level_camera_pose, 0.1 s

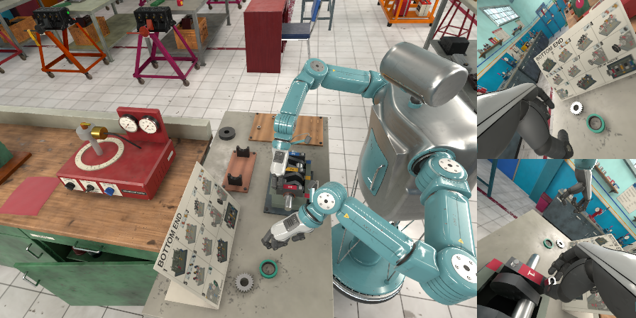R 94 788 667, 0 100 0, -37 0 -93, 18, tips 14 27 125, 24 61 126, 6 59 125. L 75 735 394, 0 100 0, 97 0 26, 31, tips 16 -15 108, 16 -79 109, 6 -44 74. Base. Camera 938, -5 70 71, 100 7 0
R523697417500600500463500407018t500500500i500500500m500500500 L519684348500600500597500526031t500500500i500500500m500500500 B500500500

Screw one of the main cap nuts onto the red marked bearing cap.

R525697414500600500463500407026t501497499i500507500m500508500
